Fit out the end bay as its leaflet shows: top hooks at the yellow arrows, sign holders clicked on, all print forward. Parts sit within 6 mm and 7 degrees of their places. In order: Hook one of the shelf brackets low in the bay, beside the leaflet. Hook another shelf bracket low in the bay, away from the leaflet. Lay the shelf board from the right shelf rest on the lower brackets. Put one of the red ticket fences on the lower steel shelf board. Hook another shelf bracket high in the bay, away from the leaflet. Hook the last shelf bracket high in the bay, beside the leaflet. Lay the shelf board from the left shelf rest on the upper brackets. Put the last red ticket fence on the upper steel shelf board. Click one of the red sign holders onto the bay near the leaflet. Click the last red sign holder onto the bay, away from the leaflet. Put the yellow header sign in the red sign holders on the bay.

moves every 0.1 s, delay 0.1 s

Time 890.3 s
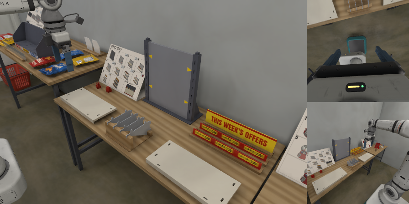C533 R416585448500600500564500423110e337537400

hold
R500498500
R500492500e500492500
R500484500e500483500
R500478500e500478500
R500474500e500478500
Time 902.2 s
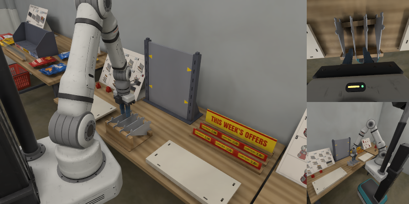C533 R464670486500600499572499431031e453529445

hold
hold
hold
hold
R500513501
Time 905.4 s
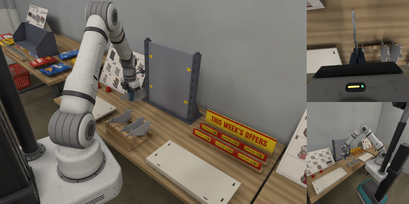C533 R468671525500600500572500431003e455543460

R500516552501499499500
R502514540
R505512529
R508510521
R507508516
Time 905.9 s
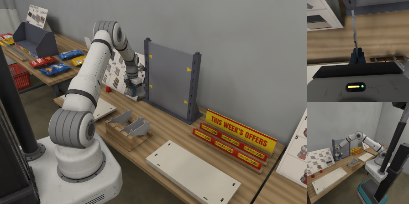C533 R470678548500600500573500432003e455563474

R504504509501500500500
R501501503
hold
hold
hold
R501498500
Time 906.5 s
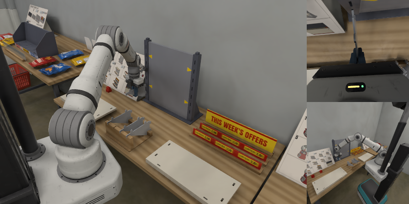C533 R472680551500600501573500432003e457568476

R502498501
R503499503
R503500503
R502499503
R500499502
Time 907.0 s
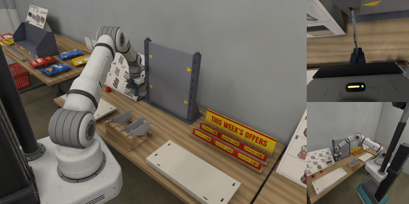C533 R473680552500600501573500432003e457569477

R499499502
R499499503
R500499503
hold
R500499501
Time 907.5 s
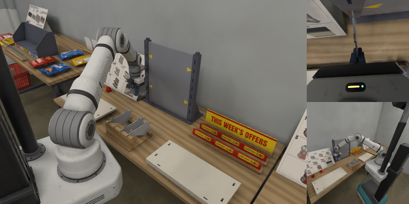C533 R473680553500600501573500431003e457570477

R502499501
R503500501
R504500502
R503499503
R503499503
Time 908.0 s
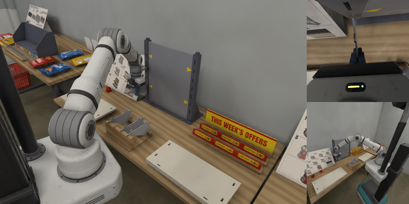C533 R474680554500600501573500432003e458571477

R503501502
R501503501
R501505500
R501506500
R501504500
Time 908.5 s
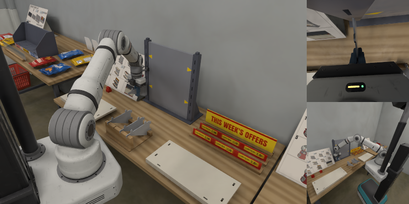C533 R475682555500600501573500432003e458572478

R500502500500501500500
hold
R501500500
hold
hold
R500499500500500500500
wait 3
R500500500500500500515
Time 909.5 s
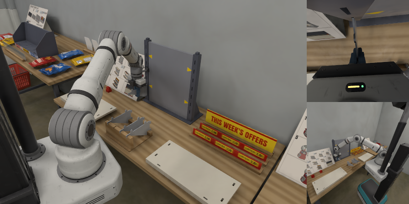C533 R475683555500600501573500432003e458573478

hold
hold
hold
hold
hold
R492495491500500500513
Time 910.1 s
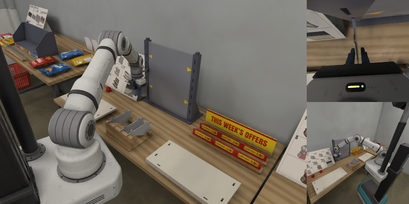C533 R475683555500600501573500432018e458573478

R483490480
R472483469
R467480462
R467479458
R473481455
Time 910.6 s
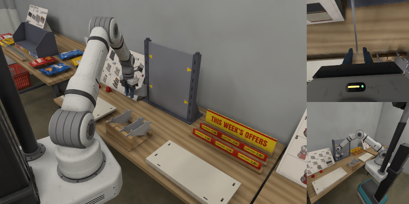C533 R462675541500600501573501432031e452558472

R490486449499500501500
R506490444
R516492441
R519493440499500500500
R521495440
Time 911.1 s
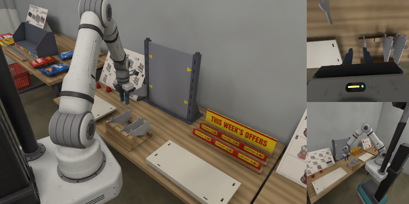C533 R461669512500600501573501432031e450539457

R521497442
R519503446
R516509451
R511512465
R505512479
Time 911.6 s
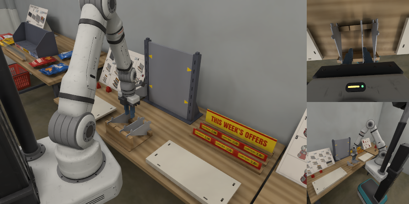C533 R470671483500600501573501431031e457529443

R502508490
hold
hold
hold
hold
R500513501
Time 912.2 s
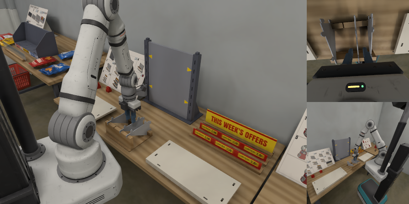C533 R471673479500600500573500432031e459530444

R500526501501501500487
R500533501
R500533500500500500500
R499529499
R499523500
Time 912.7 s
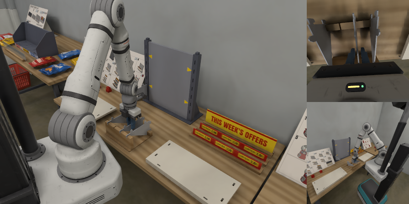C533 R471686480500600501572501431018e462539453

R500512500
hold
hold
R500499500500500500482
R500500500
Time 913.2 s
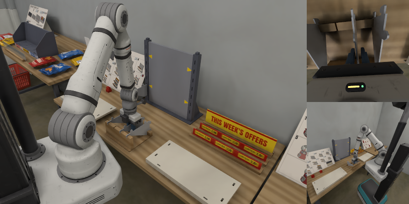C533 R471693480500600500572500431018e464544458

hold
hold
hold
hold
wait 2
R500485500
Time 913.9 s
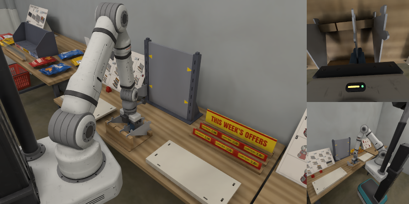C533 R471693480500600500573500431003e464544458

R501470500
R506459502
R513456506
R531461513500499500500
R547472518
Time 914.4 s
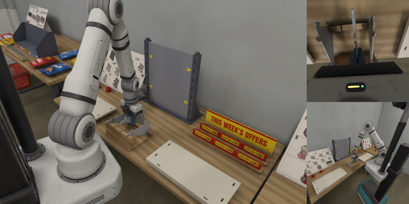C533 R474677481500600501573501431003e461533447

R558486517
R562496514
R564505509
R563512506
R558516505500501499500
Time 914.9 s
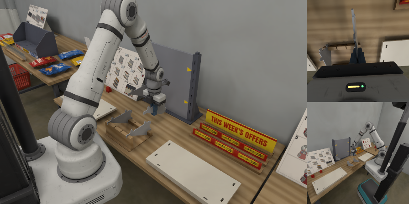C533 R504670488499600500573501432003e475536443

R551516505
R539514507
R528512509
R520510509
R515508508
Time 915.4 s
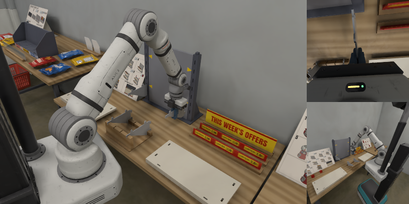C533 R529678491499600500573500431003e490548446

R509505505
hold
hold
hold
hold
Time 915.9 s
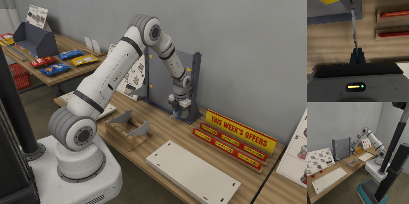C533 R533681493500600500573500431003e493552448

hold
R501498502
R502498504
R502498504
R502499503
R503499501
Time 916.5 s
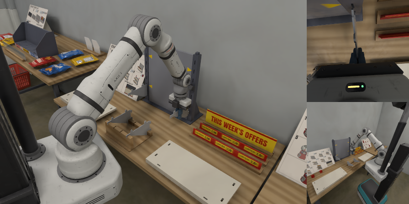C533 R534680494500600500573500431003e493552448

hold
R502499500
R502499500
hold
R502500499
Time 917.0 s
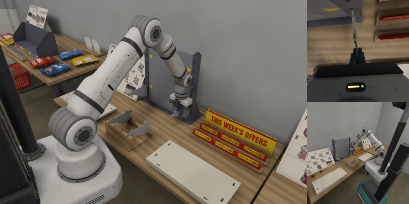C533 R535680495500600500573500431003e493553448

R502500501
R502499503
R502499504
R502499503
R503500503
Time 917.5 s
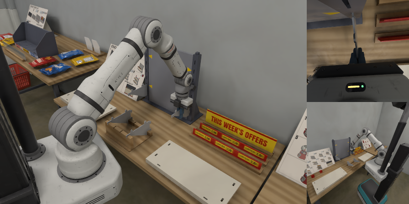C533 R536680496500600500573500431003e494554448

R503500503
R502502502
R500504500
R500505500
R500505500
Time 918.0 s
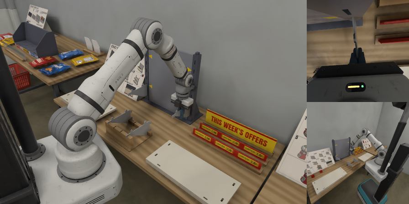C533 R537682497500600500573500431003e494555449

R500503500
hold
hold
R500500500500500500515
hold
hold
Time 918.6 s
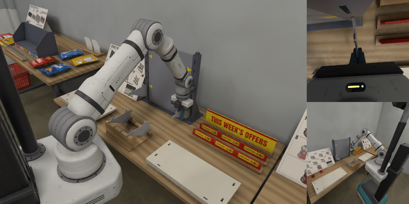C533 R537683497500600501573500431003e495556450

hold
hold
hold
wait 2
R491495490500500500513
R481489479
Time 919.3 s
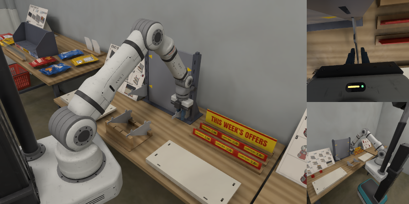C533 R537683497500600500573500431018e495556450

R471483468
R466480461500501500512
R468481459501505499500
R476484462502510497500
R490492468504517495500
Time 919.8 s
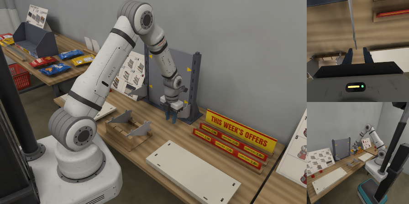C533 R521674478502600502569500428032e486540440

R504499474506523493500
R516504477508526493500
R522506477509527494500
R527507477510527495500
R529508478511527496500
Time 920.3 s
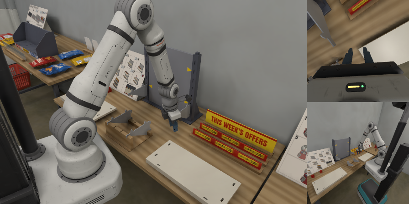C533 R527675464517598511531506405032e486534431

R531508479512526497500
R532508479512526498500
R533507479513525500500
R533506479515525502500
R533505479516525503500
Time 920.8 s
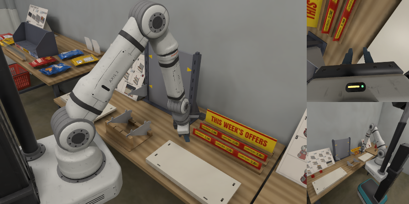C533 R543679453528593523484528405032e497537423

R532506479515524504500
R532505480515523504500
R530504481514521504500
R522503485511516504500
R515502490507510503500
